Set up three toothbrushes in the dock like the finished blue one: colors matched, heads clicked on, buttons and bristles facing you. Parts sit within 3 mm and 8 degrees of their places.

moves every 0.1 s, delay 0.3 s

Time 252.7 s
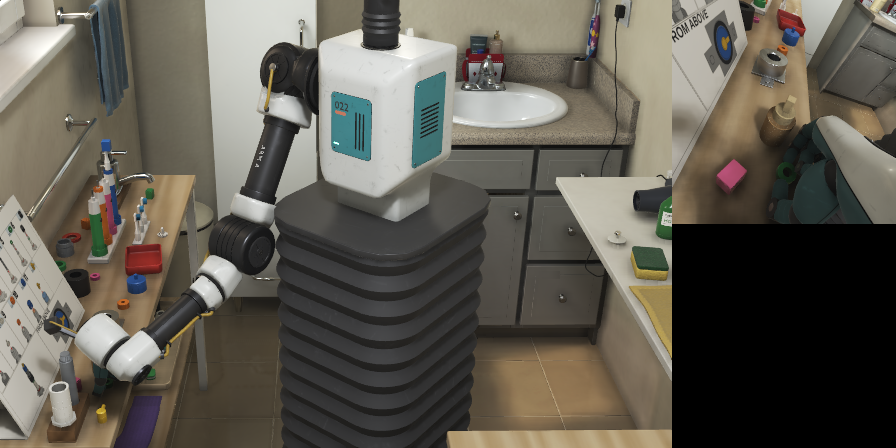C526 R393759601475597506524501597010t517528606i518562608m506543574r490540565l478539559e459692620

R508456498500493500500t500502499i501495499m500500497
R508449500501489500500i501494498m500500497r500500497l500500498
R494451505501486500500t500503498m500500497r500501497l500500498
R476458511500485500500t500504498i501493497m500500497l500500498
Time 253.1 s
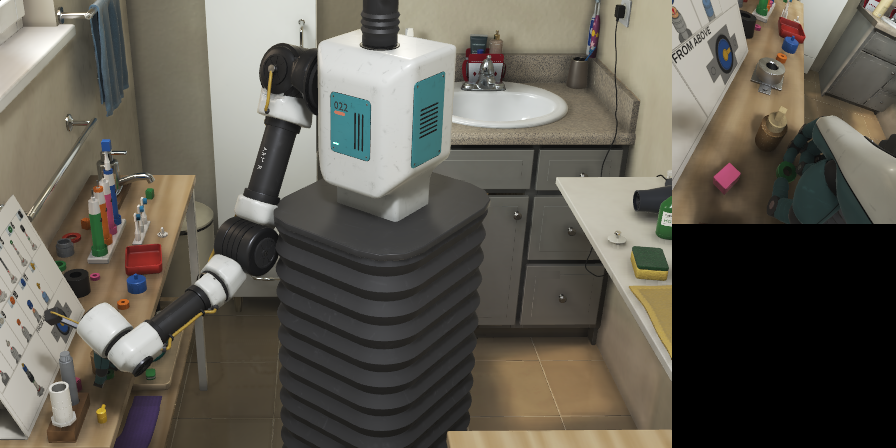C526 R394752600475597504520501598009t518530606i518563608m506544569r490540561l479540555e462693621

R460469515500486501500m500500497r500501498l500501498
R454480517500488501500t500505497i501492496
R458486515500490500500t500503498i501494497m500501498r499501498
R469490511501493500500t500502499i501495498r499501499l500501500
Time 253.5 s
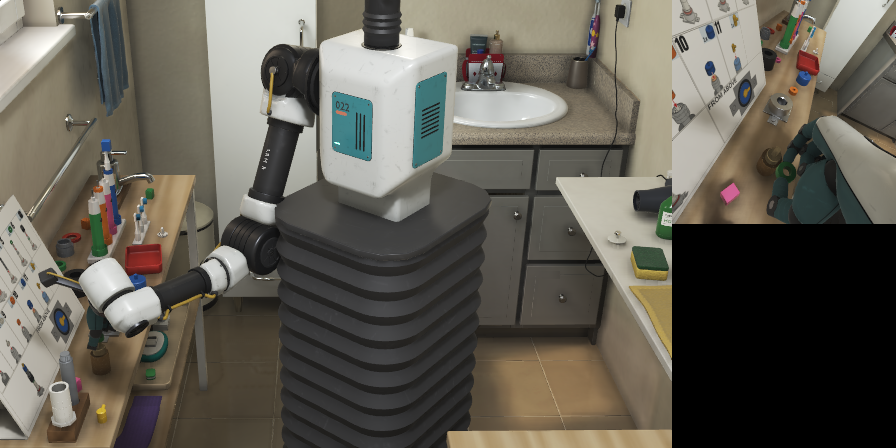C526 R388733603474597499500501600009t518530607i518563608m506544566r490541558l479540553e463696626

R484494506501496501500t499501499m500501500
Rm500500502r500500501l500500501
R501497500r500500502
Ri501496498m500499502l501499502
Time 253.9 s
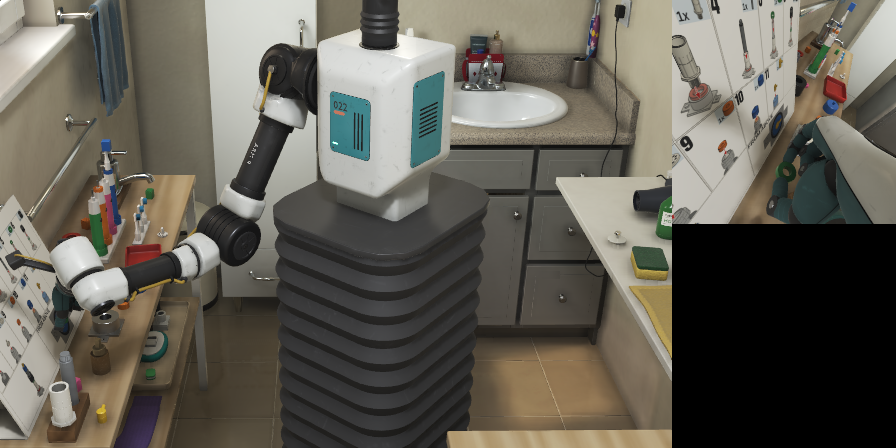C526 R372728609475597497487500599009t518530607i518563608m506545563r490542557l478541552e452693632

R501498500 B500500499
B499498492
B497495478
B494492461
